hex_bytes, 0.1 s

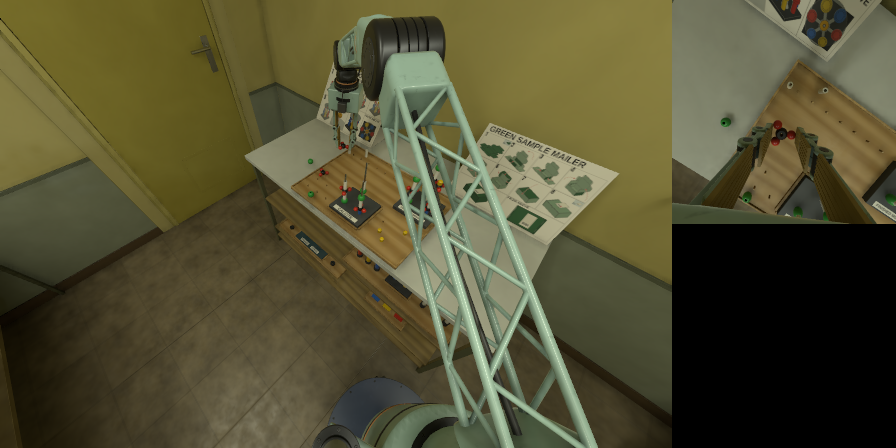R 38 646 937, 0 100 1, 95 0 -30, 45. Base. Camera 784, 0 80 60, 100 0 0

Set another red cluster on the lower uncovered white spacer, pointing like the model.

78784D6F080781687AC23800800800
